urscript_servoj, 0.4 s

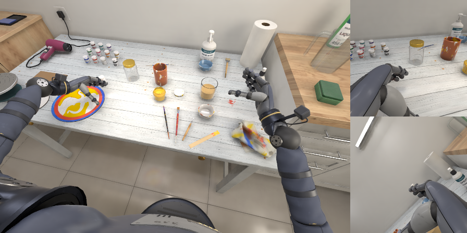R joints 5 23 -12 118 42 -18 72, 558 -119 232, 43 90 7, 89 -43 12, 96, tips 15 -12 123, 21 106 124, 4 106 125, -13 107 122, -28 104 102. L joints 9 60 -3 76 101 -49 -9, 552 470 61, 16 -58 -80, -99 -13 -11, 96, tips 14 12 123, 21 -106 124, 4 -106 125, -13 -106 122, -28 -103 103. Torso joints 636. Camera 122 16 578, 57 12 -81, 21 -98 0
servoj([0.0816, 0.4083, -0.2034, 2.0561, 0.7375, -0.3186, 1.2640]) # right
rq_move(0) # right
set_thumb([0.015, -0.012, 0.123]) # right
set_index([0.021, 0.106, 0.124]) # right
set_middle([0.004, 0.106, 0.125]) # right
set_ring([-0.013, 0.107, 0.122]) # right
set_little([-0.028, 0.104, 0.102]) # right
servoj([0.1486, 1.0416, -0.0552, 1.3335, 1.7678, -0.8582, -0.1499]) # left
rq_move(0) # left
set_thumb([0.014, 0.012, 0.123]) # left
set_index([0.021, -0.106, 0.124]) # left
set_middle([0.004, -0.106, 0.125]) # left
set_ring([-0.013, -0.106, 0.122]) # left
set_little([-0.028, -0.103, 0.103]) # left
set_torso([0.636])

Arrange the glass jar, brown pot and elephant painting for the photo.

servoj([0.0810, 0.4100, -0.2047, 2.0536, 0.7389, -0.3154, 1.2630]) # right
servoj([-0.2511, 1.2892, 0.1895, 1.6547, 1.7283, -0.6691, 0.3525]) # left
set_index([0.021, -0.106, 0.125]) # left
set_ring([-0.013, -0.107, 0.122]) # left
set_little([-0.028, -0.105, 0.102]) # left
